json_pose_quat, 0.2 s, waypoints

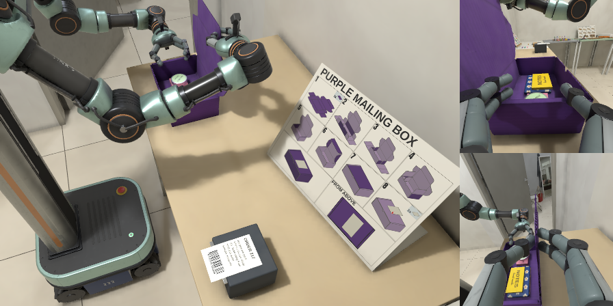R 564 -95 1069, -2 97 -26, 100 0 -8, 0, tips 0 -8 146, 12 9 147, -12 9 148. L 463 106 889, 1 -99 -10, -99 0 -11, 73, tips 0 46 145, 12 -44 147, -12 -44 147. Base. Camera 284 -950 1623, 22 61 -76, 94 -35 -1
{"right": {"position": [0.564, -0.095, 1.069], "rotation": [0.454, -0.578, -0.543, -0.406], "gripper": 0.000, "thumb": [0.000, -0.008, 0.146], "index": [0.012, 0.009, 0.147], "middle": [-0.012, 0.009, 0.148]}, "left": {"position": [0.463, 0.106, 0.889], "rotation": [0.444, 0.500, -0.550, 0.500], "gripper": 0.073, "thumb": [0.000, 0.046, 0.145], "index": [0.012, -0.044, 0.147], "middle": [-0.012, -0.044, 0.147]}, "base": [0.000, 0.000, 0.000]}

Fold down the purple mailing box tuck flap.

{"right": {"position": [0.565, -0.095, 1.069], "rotation": [0.450, -0.574, -0.546, -0.412], "thumb": [0.000, 0.004, 0.140], "index": [0.012, 0.001, 0.143], "middle": [-0.012, -0.001, 0.143]}, "left": {"position": [0.461, 0.104, 0.877], "rotation": [0.443, 0.501, -0.548, 0.501], "gripper": 0.072, "middle": [-0.012, -0.043, 0.147]}, "base": [-0.001, 0.000, 0.000]}
